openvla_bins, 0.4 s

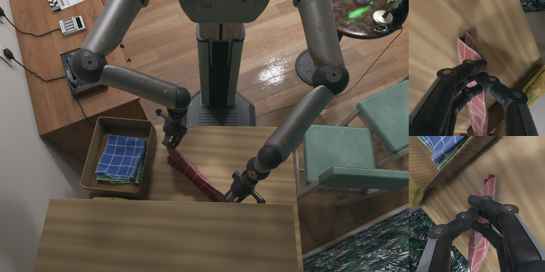R -140 29 1169, -21 65 73, 55 -54 63, 0, tips 0 -7 145, 23 -4 144, 0 9 149, -23 -4 144. L 107 238 1078, -28 58 77, -73 39 -56, 0, tips 0 10 145, 23 5 144, 0 -7 149, -23 4 144. Base. Camera 2008, -3 -38 -93

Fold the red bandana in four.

150 114 150 122 122 130 0 128 128 128 128 128 128 128 128 128 128 128 128 150 113 150 123 122 134 0 128 128 128 128 128 128 128 128 128 128 128 128 128 128 128
